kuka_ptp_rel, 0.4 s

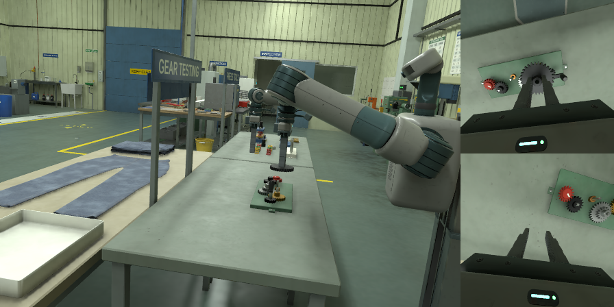R joints 104 39 -98 73 100 -94 19, 717 -325 156, 0 0 -100, -25 97 0, 44. L joints 113 8 -101 99 -68 80 -88, 522 -63 164, -1 0 -100, -10 100 1, 25. Torso joints 675. Base. Camera 285 1348 471, 30 -93 -20, -94 -32 7

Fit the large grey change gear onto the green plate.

R: PTP_REL {A1 0.03, A2 -0.05, A3 0.00, A4 -0.02, A5 0.01, A6 -0.04, A7 0.03}
L: PTP_REL {A1 -3.24, A2 -9.68, A3 -0.95, A4 -12.06, A5 -1.05, A6 0.22, A7 -2.68}
L: GRIP(0.0)
